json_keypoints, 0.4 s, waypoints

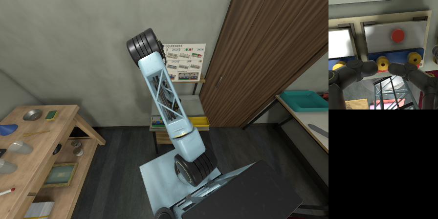R 479 -169 49, -6 -9 -99, -52 -85 11, 15, tips 0 -21 158, 30 95 176, 0 18 160, -30 95 176. Camera 9 172 937, 57 -27 -78, -43 -90 0
{"arm": {"points": [485.8, -158.1, 168.8, 487.9, -153.6, 47.6, 469.3, -183.6, 51.3], "thumb": [0.0, -21.0, 158.1], "index": [30.3, 94.9, 176.3], "middle": [0.0, 17.8, 160.3], "ring": [-30.3, 94.9, 176.3]}}

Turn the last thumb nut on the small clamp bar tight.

{"arm": {"points": [491.8, -164.5, 168.2, 488.7, -164.5, 47.8, 469.0, -171.4, 50.1], "thumb": [0.0, -14.9, 154.8], "index": [30.3, 95.7, 175.9], "middle": [0.0, 9.4, 156.2], "ring": [-30.3, 95.3, 176.1]}}
